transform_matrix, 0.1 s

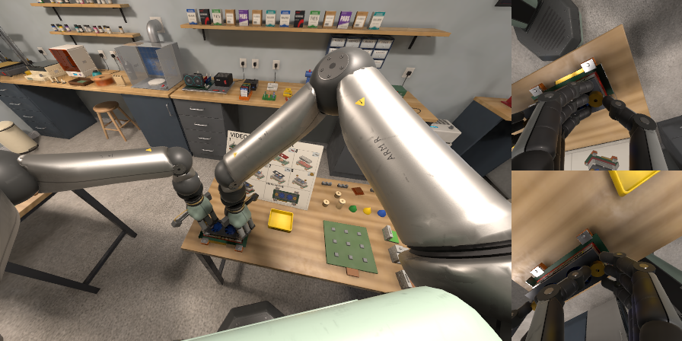R 426 -4 87, -3 -2 -100, -78 -62 4, 19, tips 0 -17 145, 23 13 145, 0 19 147, -23 13 145. L 476 123 86, -3 -2 -100, 78 63 -4, 19, tips 0 18 145, 23 -14 146, 0 -19 147, -23 -14 146. Base. Head -10 46. Camera 136 -13 700, 68 -12 -72, -17 -98 0
right matrix: 0.623 -0.782 -0.035 0.426 -0.782 -0.623 -0.019 -0.004 -0.007 0.039 -0.999 0.087; gripper: 0.019; thumb: 0.000 -0.017 0.145; index: 0.023 0.013 0.145; middle: 0.000 0.019 0.147; ring: -0.023 0.013 0.145
left matrix: -0.628 0.778 -0.030 0.476 0.779 0.627 -0.021 0.123 0.003 -0.036 -0.999 0.086; gripper: 0.019; thumb: 0.000 0.018 0.145; index: 0.023 -0.014 0.146; middle: 0.000 -0.019 0.147; ring: -0.023 -0.014 0.146
base: 0.000 0.000 0.000
head: -0.174 0.804

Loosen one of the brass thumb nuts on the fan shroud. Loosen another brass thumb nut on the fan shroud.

right matrix: 0.927 -0.374 -0.022 0.425 -0.374 -0.927 -0.035 -0.004 -0.007 0.040 -0.999 0.087; gripper: 0.003; thumb: 0.000 -0.010 0.142; index: 0.023 0.012 0.145; middle: 0.000 0.011 0.145; ring: -0.023 0.012 0.145
left matrix: -0.930 0.368 -0.017 0.475 0.369 0.929 -0.034 0.123 0.003 -0.038 -0.999 0.085; gripper: 0.004; thumb: 0.000 0.012 0.143; index: 0.023 -0.013 0.146; middle: 0.000 -0.013 0.145; ring: -0.023 -0.013 0.146
